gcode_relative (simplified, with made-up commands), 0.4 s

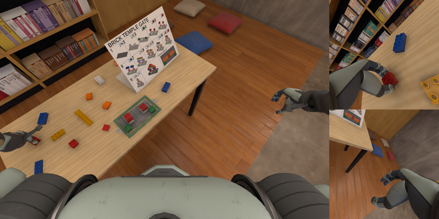R 390 -442 939, -2 0 -100, 98 -17 -2, 44, tips 13 11 104, 20 67 105, 5 68 105, -8 34 55. L 309 641 740, -1 0 -100, -48 -88 1, 26, tips 13 -20 104, 20 -58 105, 5 -58 105, -8 -34 53. Base. Head 0 62. Camera 115 0 1423, 47 0 -88, 0 -100 0

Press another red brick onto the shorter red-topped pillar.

T1 G91 G1 X0.0 Y0.0 Z0.0 A0.0 B0.0 C0.0 S43.6
T2 G91 G1 X1.0 Y-1.8 Z9.2 A0.0 B0.0 C0.0 S11.0
T2 M100 (thumb) -0.3 -1.0 -0.6
T2 M100 (ring) 0.0 -0.3 -3.1
